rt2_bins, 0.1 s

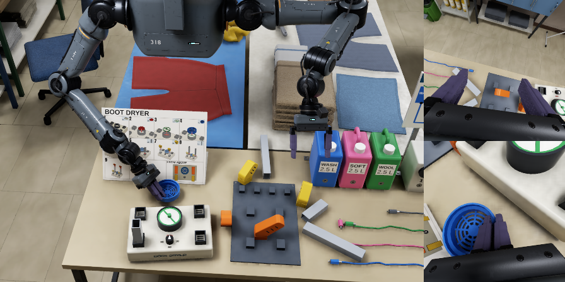R 339 -60 897, 32 55 -77, 86 -51 0, 8. L 471 451 1295, 61 5 -79, 9 -100 0, 94. Base. Camera 1560 210 2383, -72 -4 -69, -6 100 0

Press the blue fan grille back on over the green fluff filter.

0 132 130 139 138 130 128 254 128 128 128 128 128 128 0 128 128 128
